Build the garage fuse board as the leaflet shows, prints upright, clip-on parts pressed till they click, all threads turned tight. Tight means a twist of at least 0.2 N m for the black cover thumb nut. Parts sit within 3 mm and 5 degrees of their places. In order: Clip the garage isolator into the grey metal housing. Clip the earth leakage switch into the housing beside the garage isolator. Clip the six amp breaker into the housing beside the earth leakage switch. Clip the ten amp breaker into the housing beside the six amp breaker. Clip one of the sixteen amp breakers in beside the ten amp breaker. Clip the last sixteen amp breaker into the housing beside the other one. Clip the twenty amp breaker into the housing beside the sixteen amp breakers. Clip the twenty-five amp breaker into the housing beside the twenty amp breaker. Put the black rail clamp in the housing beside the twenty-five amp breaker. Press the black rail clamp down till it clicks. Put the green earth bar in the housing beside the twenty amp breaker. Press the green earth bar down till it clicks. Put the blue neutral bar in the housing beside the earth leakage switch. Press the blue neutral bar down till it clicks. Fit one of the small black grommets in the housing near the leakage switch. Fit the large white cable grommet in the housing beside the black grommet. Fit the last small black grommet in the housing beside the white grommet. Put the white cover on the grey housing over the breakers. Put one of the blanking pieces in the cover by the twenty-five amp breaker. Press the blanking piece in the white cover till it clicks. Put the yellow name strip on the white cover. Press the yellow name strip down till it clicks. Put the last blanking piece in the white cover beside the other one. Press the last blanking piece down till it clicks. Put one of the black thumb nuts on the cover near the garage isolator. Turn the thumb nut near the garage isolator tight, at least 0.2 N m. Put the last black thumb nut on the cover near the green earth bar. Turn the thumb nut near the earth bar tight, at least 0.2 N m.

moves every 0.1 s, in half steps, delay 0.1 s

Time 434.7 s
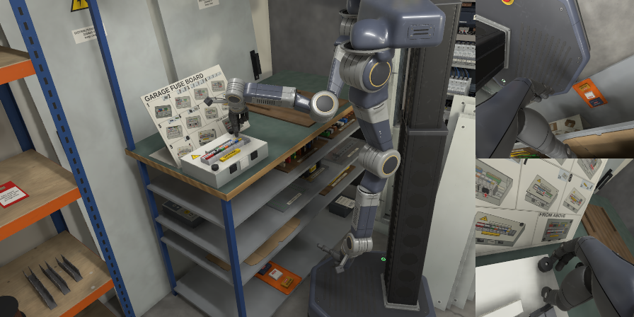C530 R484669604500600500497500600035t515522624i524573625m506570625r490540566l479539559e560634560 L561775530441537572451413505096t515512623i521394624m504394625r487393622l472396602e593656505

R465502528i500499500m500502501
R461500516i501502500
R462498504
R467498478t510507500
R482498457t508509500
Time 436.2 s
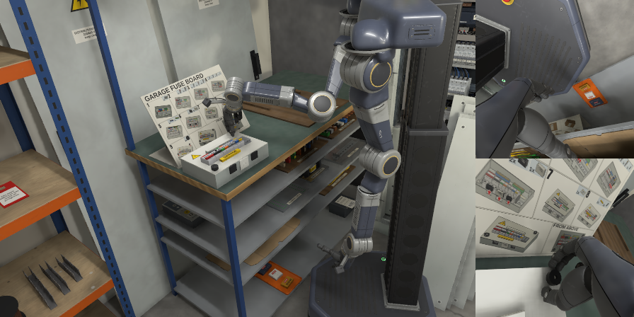C530 R478670604501600500471500596033t515522624i523569625m506572625r490540566l479539559e561636561 L561776530441538571450413505096t515512623i521394624m504394625r487393622l472396602e593657505

R504498500500420500500e537532520
R502498502500426500500
R502500502500454500500
hold
hold
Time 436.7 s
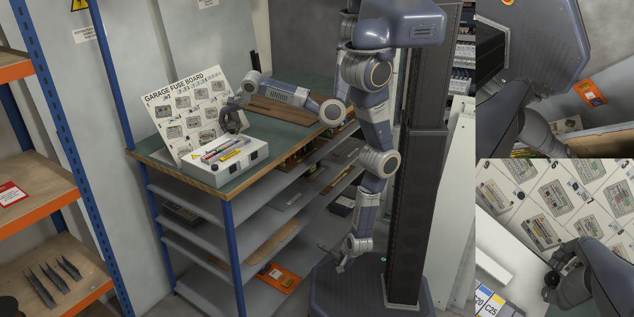C530 R479670605500600500419500558035t515522624i524572625m506572625r490540566l479539559e570644566 L561776530441538571450413505096t515512623i521394624m504394625r487393622l472396602e593656505

hold
R506498498
R508498500
R506498500
hold
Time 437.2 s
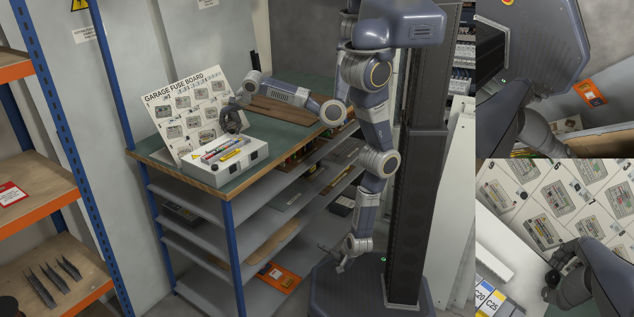C530 R480669604500600500418500558035t515522624i524572625m506572625r490540566l479539559e571645567 L561776530441538571451413505096t515512623i521394624m504394625r487393622l472396602e593656505

hold
Rt500504500i500497500m500496500
Ri500496500
Rt500504500m500496500
Rt500504500i500496500m500496500
Ri500496500m500496500
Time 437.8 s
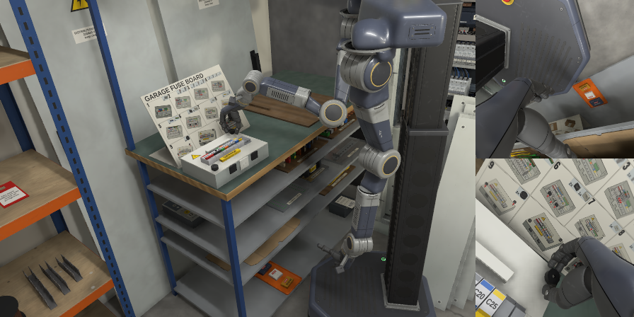C530 R480669604500600500418500558026t516526624i524568625m506568625r490540566l479539559e571645566 L561776530441538571450413505096t515512623i521394624m504394625r487393622l472396602e593656505

Rt499504500i500496500m500496500
Rt499504500i500496500m500501500
Rt500499500i500496500m500501500
Rt500501500i499500500m500499500
Rt501512497i499496499m500493498r500500499l500500499
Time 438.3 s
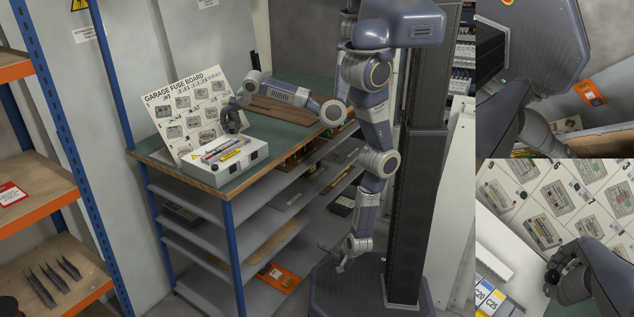C530 R480669604500600500418500558021t515529625i524564625m506566625r490540566l479539559e571645566 L561776530441538571450413505096t515512623i521394624m504394625r487393622l472396602e593656505

Rt502521493i498491497m500489496r500500497l500500497
Rt502521493i499490497l501500497
R502500500500502500500i499490497m499489496r500500497
R502498500500522500500t501520493r500500497l501501498
R502498500500542500500t501521493i498490497m499488496l500500498
R504500502500550500500t502522492m500488495r500500497l500500498
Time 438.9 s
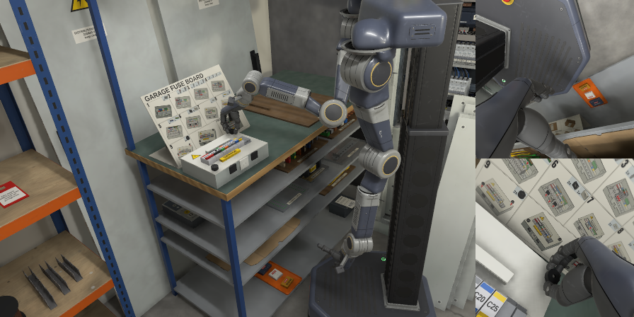C530 R480669604500600500423500563017t515531624i524562625m506565625r490540562l479539556e570644566 L561775530441538571450413505096t515512623i521394624m504394625r487393622l472396602e593656505

R504498502500552500500t504523492i498490497m500487495l500500498
R506498502500554500500t506526490i498489496m499485493r500501497l500501498
R506500502500554500500t508527489m498483492l500501498e469470481
R506500502500554500500i497489496m498482492r500501498
R508498502500550498500t510527489r500501498l500501499
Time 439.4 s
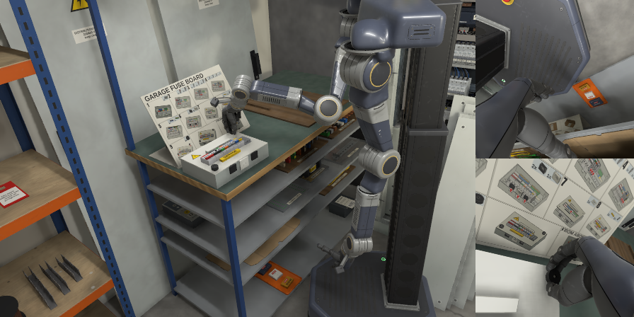C530 R479669604500600500461500592016t511532623i525561625m506566625r490540558l478540552e564638561 L561776530441538571450413505096t515512623i521394624m504394625r487393622l472396602e593657505

R506498502500532498500i497488495m500483493l500501499
hold
R508498502t512527489r500502499
hold
Rt510520493i497490497m500487495r500501500
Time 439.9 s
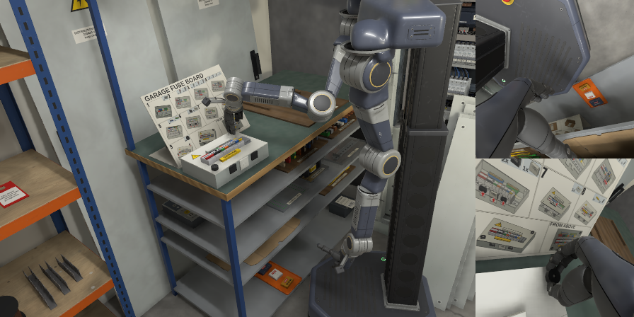C530 R479669604500600500484500599015t510533623i525561625m505565625r490542556l478542551e560634560 L561776530441538571450413505096t515512623i521394624m504394625r487393622l472396602e593657505

Rt503507498i499497499m500496498r500499500
R506496502t500499500i500501500m500501500
Rt500498500i500502500m500502500r500499500
R506492502t500497500i500503500m500503500
R504478500t500497500i500503500m500504500
R504462500t502487500i500512500m500511500r500499502l500499504
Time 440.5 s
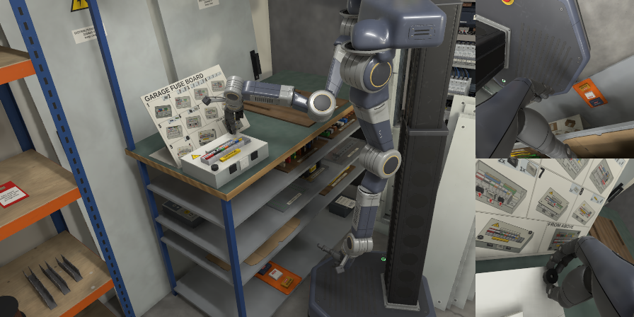C530 R480668604500600500484500599023t510529624i525566625m506568625r490542556l478542551e560634560 L561775530441538571451413505096t515512623i521394624m504394625r487393622l472396602e593657505

R508446500t504488501i499512500m500508500r500499506l500499503
R516432499i499508500l501498506
R528424499t503497500i499502500l500500503e499480480
R538422500r500500502l500500503e503480478
R540428500r500500502l500500502e503484482
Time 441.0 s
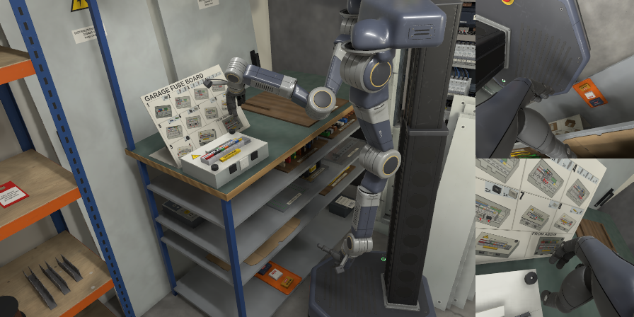C530 R484651604500600500484500599045t514517624i524577625m506577625r490541562l478540557e558630556 L561775530441538572450413505096t515512623i521394624m504394625r487393622l472396602e593657505

R536436500e501486484
R528452501r500500502
R518466501r500500502l501500501
R510482500
hold
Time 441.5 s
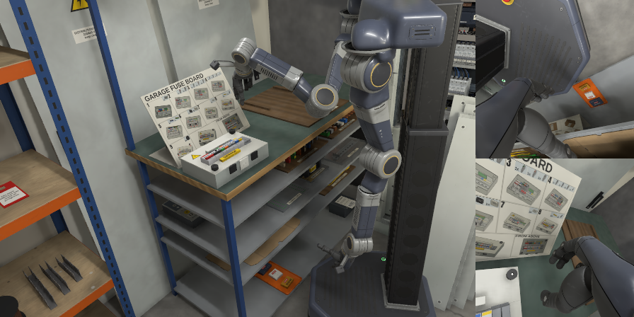C530 R492637604500600500484500599045t515517624i524577625m506577625r490540565l479540559e558626553 L561776530441538571450413505096t515512623i521394624m504394625r487393622l472396602e593657505

Rl500499500
hold
hold
hold
hold
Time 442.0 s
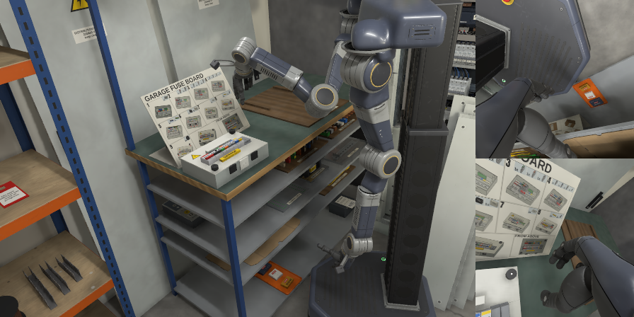C530 R492637604500600500484500599045t515517624i524577625m506577625r490540565l479539559e558626553 L561776530441538571450413505096t515512623i521394624m504394625r487393622l472396602e593657505

hold
hold
hold
hold
hold
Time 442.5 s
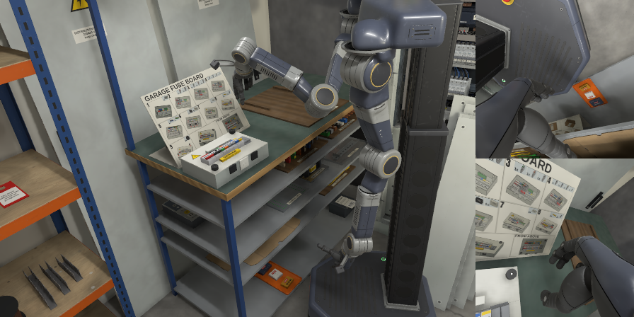C530 R491637604500600500484500599045t515517624i524577625m506577625r490540565l479539559e558626553 L561776530441538571450413505096t515512623i521394624m504394625r487393622l472396602e593657505

done
